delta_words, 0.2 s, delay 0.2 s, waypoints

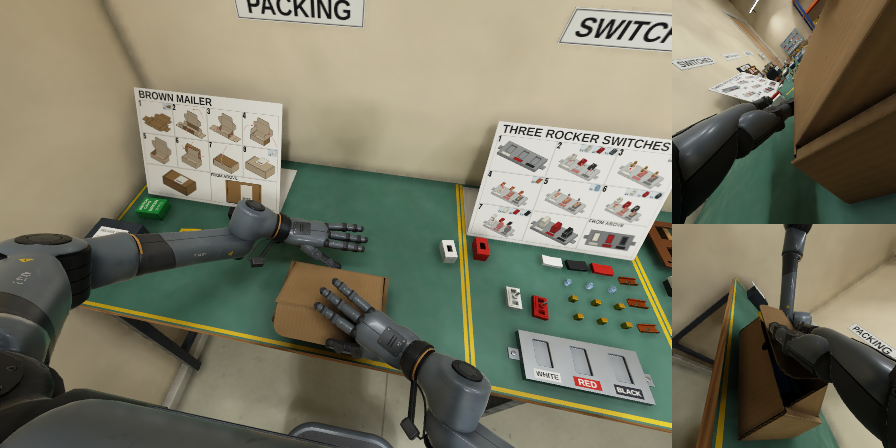R 45 617 216, -23 83 50, -75 -48 45, 46, tips 71 87 86, 34 145 93, 6 153 102, -22 147 93. L -23 670 425, 35 93 10, -94 35 2, 46, tips 71 -88 86, 34 -146 93, 6 -154 101, -22 -148 93. Base. Head 10 52. Camera 1514, 0 79 62, 100 0 0

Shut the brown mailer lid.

R right 1 up 4 away 17 tipaway 8 cw 1 tipright 2 open 1t499501500i500501499m500503496r500500500 L right 0 tipaway 0 open 2t502502500i500500501m500497496r500500500 B500500500
